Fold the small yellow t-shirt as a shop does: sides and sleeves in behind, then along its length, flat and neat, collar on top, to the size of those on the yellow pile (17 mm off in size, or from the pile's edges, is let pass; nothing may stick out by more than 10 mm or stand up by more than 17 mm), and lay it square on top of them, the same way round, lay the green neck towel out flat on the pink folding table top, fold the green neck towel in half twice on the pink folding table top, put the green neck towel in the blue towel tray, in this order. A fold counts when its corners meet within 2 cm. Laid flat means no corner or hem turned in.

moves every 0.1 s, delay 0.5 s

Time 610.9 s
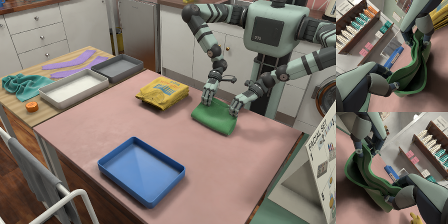C536 R548667493480589460460455420007t513532603i518552605m503552605r489549603e530590575 L572666472464591478578542547004t514466603i518450605m503449605r489455602e664593472

R497489496496500502500i499489496r500497499e500496501 L497489496497500505500e500499500
R496489496496500502500 L496489496497500505500
R495489496496500502500 L496489496498500505500
R495488494495500502500 L496489495498500504500
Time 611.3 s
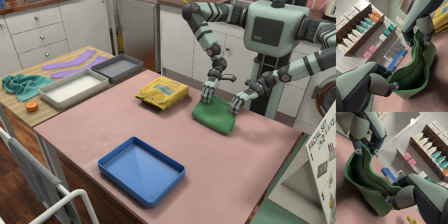C536 R546662491477587455461450423007t513532603i518552605m503552605r489549603e530587576 L571662471458587474575549545004t514466603i518450605m503449605r489455602e667593472

R495489494495500502500 L495489494497500504500
R495489494495500503500 L494489494497500505500
R494489493495500503500 L494489494497500504500
R494489493496500502500 L494489493498500504500
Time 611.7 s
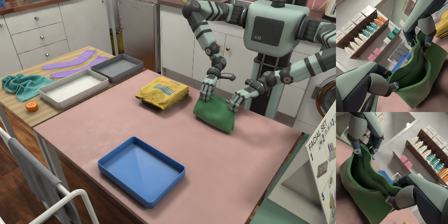C536 R545658489475584451462445425007t513532603i517552605m503552605r489549603e530586576 L569658469453583471571555543004t514466603i518449605m503449605r489455602e667593472

R494490493496500502500 L493490493498500504500
R493491493496500502500 L493491493497500504500
R493491493496500502500 L494491493497500504500
R493492493496500502500 L494492493498500503500
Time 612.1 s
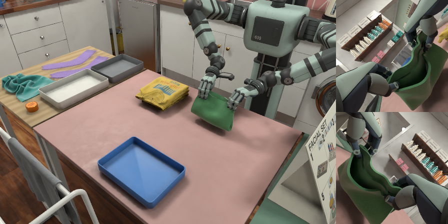C536 R542653486472579445465439429007t513532603i517552605m503552605r489549603e532582575 L566653466448579468567561541004t514466603i518449605m503449605r489455602e666592472

R494492493496500502500 L494493493498500503500
R493492493496500502500 L493493493498500503500
R493493493497500501500 L493494493499500503500
R493494493497500501500 L493494493499500503500
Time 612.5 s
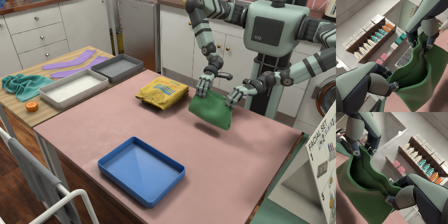C536 R539649482470575441466434433007t513532602i517552605m503552605r489549603e534580573 L563649462443575465564567539004t514465603i518449605m503449605r489455602e665592472

R493495494497500501500 L494494494498500503500
R494495494498500502500 L494494494e497505500
R494496495498500502500 L494496494499500502500
R495496495 L495496494499500502500
